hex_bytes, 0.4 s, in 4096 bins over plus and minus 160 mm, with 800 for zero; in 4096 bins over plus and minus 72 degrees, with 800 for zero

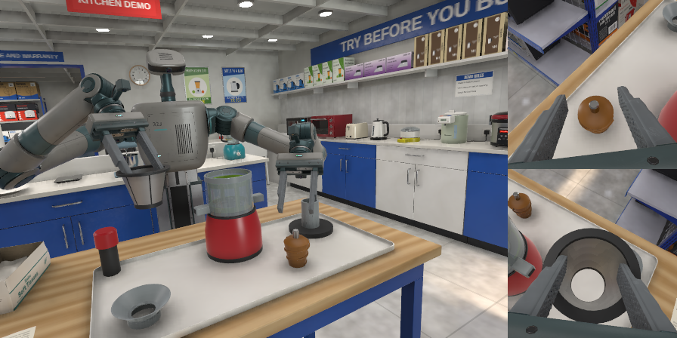R -265 113 659, 50 77 -40, -63 0 -78, 67. L 91 242 704, -22 66 -72, -96 0 28, 68. Camera 390, -1 19 98, 100 7 0

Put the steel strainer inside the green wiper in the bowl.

A5142A71383B7FE7B57097FD7FB80180080080078F
